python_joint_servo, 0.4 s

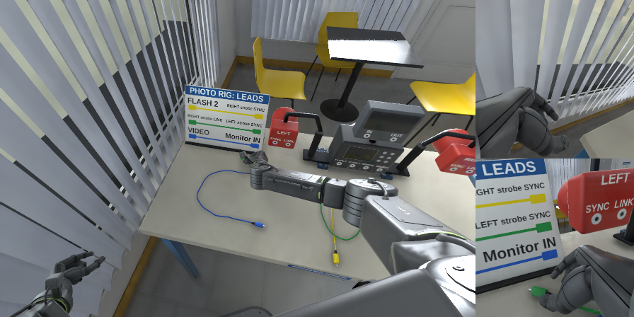R joints 42 31 -75 71 -10 -52 155, 640 -203 34, 63 36 -69, 49 -87 0, 16, tips 13 19 105, 13 59 105, 5 36 63, -8 34 55, -18 33 50. L joints -43 61 -6 136 -17 -48 148, 361 281 128, 56 -53 -63, -56 -81 17, 15, tips 12 -20 104, 12 -59 105, 6 -37 63, -8 -34 56, -18 -33 50. Torso joints 878. Base. Head -15 50. Camera 127 -19 684, 62 -17 -77, -26 -97 0
right.servo_j([0.735, 0.540, -1.306, 1.240, -0.182, -0.907, 2.697])
right.gripper.move(0.016)
right.move_thumb(0.013, 0.019, 0.105)
right.move_index(0.013, 0.059, 0.105)
right.move_middle(0.005, 0.036, 0.063)
right.move_ring(-0.008, 0.034, 0.055)
right.move_little(-0.018, 0.033, 0.050)
left.servo_j([-0.752, 1.061, -0.106, 2.378, -0.296, -0.840, 2.575])
left.gripper.move(0.015)
left.move_thumb(0.012, -0.020, 0.104)
left.move_index(0.012, -0.059, 0.105)
left.move_middle(0.006, -0.037, 0.063)
left.move_ring(-0.008, -0.034, 0.056)
left.move_little(-0.018, -0.033, 0.050)
torso.move(0.878)
base.move(0.000, 0.000, 0.000)
head.move(-0.261, 0.874)

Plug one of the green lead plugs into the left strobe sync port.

right.servo_j([0.715, 0.419, -1.258, 1.036, -0.253, -0.820, 2.710])
left.servo_j([-0.753, 1.059, -0.107, 2.376, -0.300, -0.837, 2.576])
left.gripper.move(0.016)
left.move_middle(0.005, -0.037, 0.063)
head.move(-0.261, 0.872)
